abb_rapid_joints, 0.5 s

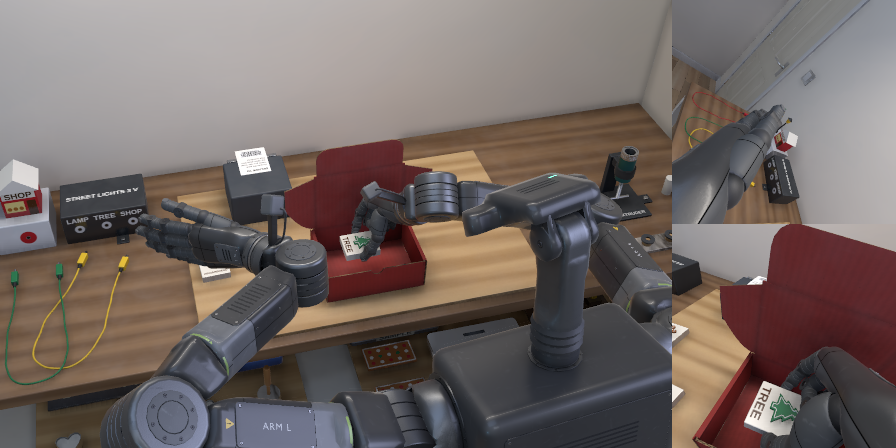R joints 93 11 -67 103 -134 91 -86, 530 98 914, 3 40 -91, 100 -8 0, 31, tips 15 14 124, 15 76 126, 6 46 63, -10 43 56, -22 42 51. L joints 21 118 17 143 -134 82 7, 467 364 1134, 99 -12 -12, -10 -99 11, 29, tips 56 -104 74, 27 -143 97, 4 -153 102, -18 -145 97, -39 -121 88. Torso joints 153. Base. Camera -522 501 1986, 70 -24 -67, -32 -95 0
T_ROB_R: MoveAbsJ [92.6,10.9,-67.1,102.8,-133.5,91.0,-86.3], vmax, fine, tool0;
T_ROB_R: g_MoveTo 31.5;
T_ROB_R: Set_thumb [15.1,14.3,124.2];
T_ROB_R: Set_index [14.9,76.0,125.6];
T_ROB_R: Set_middle [6.1,45.5,62.6];
T_ROB_R: Set_ring [-10.0,43.3,55.6];
T_ROB_R: Set_little [-21.8,41.5,50.9];
T_ROB_L: MoveAbsJ [21.1,118.3,17.2,142.5,-133.9,81.7,6.7], vmax, fine, tool0;
T_ROB_L: g_MoveTo 29.1;
T_ROB_L: Set_thumb [55.7,-104.1,74.1];
T_ROB_L: Set_index [26.8,-142.9,97.2];
T_ROB_L: Set_middle [4.4,-153.5,101.8];
T_ROB_L: Set_ring [-18.0,-144.7,97.0];
T_ROB_L: Set_little [-39.3,-120.6,88.2];
Set_torso [152.5];
Set_base [0.0,0.0,0.0];

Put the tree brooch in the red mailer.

T_ROB_R: MoveAbsJ [89.5,9.8,-70.6,101.0,-137.5,87.3,-85.2], vmax, fine, tool0;
T_ROB_R: g_MoveTo 16.0;
T_ROB_R: Set_thumb [15.9,27.3,122.6];
T_ROB_R: Set_index [16.3,61.8,123.4];
T_ROB_R: Set_middle [6.1,44.7,63.3];
T_ROB_R: Set_ring [-10.2,43.6,55.3];
T_ROB_R: Set_little [-21.4,41.5,50.9];
T_ROB_L: Set_thumb [55.7,-104.7,74.4];
T_ROB_L: Set_index [26.7,-143.1,97.0];
T_ROB_L: Set_middle [4.3,-153.1,102.5];
T_ROB_L: Set_ring [-18.1,-144.8,97.0];
T_ROB_L: Set_little [-39.3,-122.7,85.5];
